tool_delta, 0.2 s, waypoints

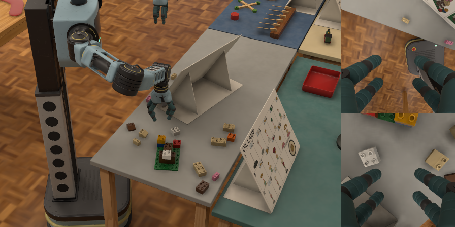R -26 1341 1723, 1 100 0, -99 1 -17, 44, tips 19 -30 131, 19 30 131, -19 30 131, -19 -30 131. L -35 1117 2174, 0 100 0, -12 0 -99, 44, tips 18 30 131, 19 -30 131, -19 -30 131, -19 30 131. Base. Camera 1429, 1 61 79, 100 -1 0

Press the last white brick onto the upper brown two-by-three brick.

R500500500i500500500m500500500r500500500 L500500500500500500501i500500500m500500500r500500500 B498497509
